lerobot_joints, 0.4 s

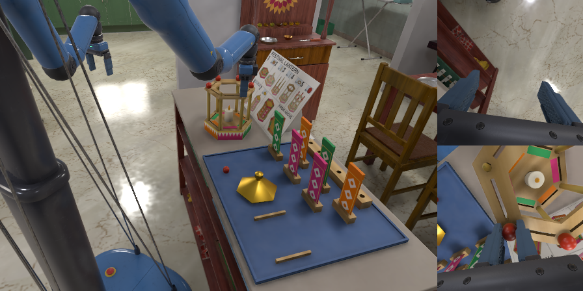R joints -2 37 60 0 -98 67, 649 -194 1021, 0 0 -100, 90 43 0, 22. L joints 27 17 96 0 -114 -27, 482 418 1041, 0 0 -100, 0 100 0, 94. Torso joints 842. Base. Camera -376 -631 1535, 72 38 -57, 49 -87 3
{"right_j1.pos": -2.1, "right_j2.pos": 37.4, "right_j3.pos": 60.2, "right_j4.pos": 0.2, "right_j5.pos": -97.7, "right_j6.pos": 66.8, "right_grip.pos": 24, "left_j1.pos": 26.7, "left_j2.pos": 17.5, "left_j3.pos": 96.2, "left_j4.pos": 0.0, "left_j5.pos": -113.7, "left_j6.pos": -26.7, "left_grip.pos": 100, "t1.pos": 841.6, "forward.pos": 0.0, "left.pos": 0.0, "turn_left.pos": 0.0}

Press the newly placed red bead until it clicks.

{"right_j1.pos": -2.1, "right_j2.pos": 37.4, "right_j3.pos": 60.7, "right_j4.pos": 0.2, "right_j5.pos": -98.1, "right_j6.pos": 66.8, "right_grip.pos": 40, "left_j1.pos": 26.7, "left_j2.pos": 17.5, "left_j3.pos": 96.2, "left_j4.pos": 0.0, "left_j5.pos": -113.7, "left_j6.pos": -26.7, "left_grip.pos": 100, "t1.pos": 841.6, "forward.pos": -0.1, "left.pos": 0.0, "turn_left.pos": 0.0}
